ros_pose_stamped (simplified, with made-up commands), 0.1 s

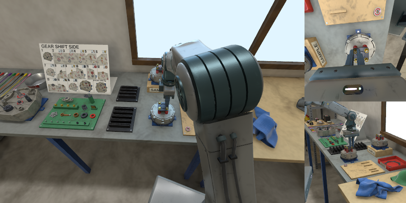R 473 276 117, 0 0 -100, -95 -30 0, 9. Base. Head 21 46. Camera -1 178 617, 65 24 -72, 35 -94 0
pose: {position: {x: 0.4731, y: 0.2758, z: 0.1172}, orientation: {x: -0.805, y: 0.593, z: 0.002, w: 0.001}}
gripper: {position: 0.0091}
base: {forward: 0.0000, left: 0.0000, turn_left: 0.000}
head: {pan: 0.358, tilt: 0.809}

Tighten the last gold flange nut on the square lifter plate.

pose: {position: {x: 0.4730, y: 0.2760, z: 0.1171}, orientation: {x: -0.708, y: 0.706, z: 0.002, w: 0.001}}
gripper: {position: 0.0000}
head: {pan: 0.356, tilt: 0.809}
